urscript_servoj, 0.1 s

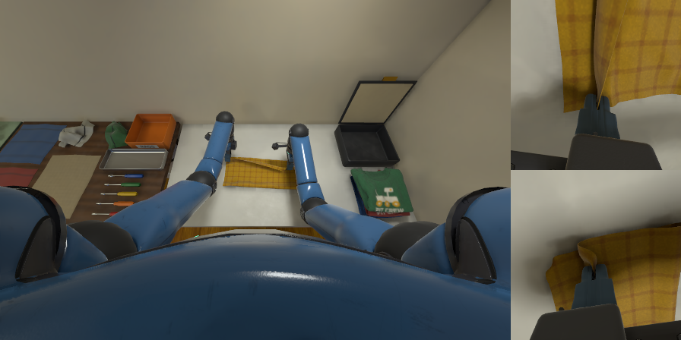R joints -5 18 83 1 -112 95, 503 -174 28, -19 0 -98, -98 -1 19, 2. L joints -9 33 58 -1 -109 -93, 552 145 27, -30 6 -95, -93 20 31, 2. Torso joints 670. Base. Head 0 63. Camera 94 0 796, 45 0 -89, 0 -100 0
servoj([-0.0873, 0.3169, 1.4520, 0.0202, -1.9569, 1.6588]) # right
rq_move(249) # right
servoj([-0.1550, 0.5736, 1.0187, -0.0141, -1.9063, -1.6315]) # left
rq_move(250) # left
set_torso([0.670])
set_base([0.000, 0.000, 0.0000])
set_head([0.0025, 1.0983])

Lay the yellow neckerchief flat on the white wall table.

servoj([-0.0877, 0.3204, 1.4459, 0.0192, -1.9546, 1.6544]) # right
rq_move(255) # right
servoj([-0.1548, 0.5744, 1.0167, -0.0141, -1.9062, -1.6317]) # left
rq_move(254) # left
